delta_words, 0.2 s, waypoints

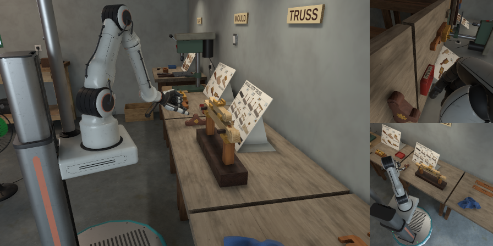R -9 492 1485, 86 51 11, -13 0 99, 38, tips 21 25 176, 22 107 178, 9 62 105, -14 57 93, -30 55 85. Base. Camera 592, -1 36 93, 100 2 0

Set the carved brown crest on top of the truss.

R right 5 down 15 away 5 ccw 1t500500500i500499500m500500500r500500500l500500500 B500500500
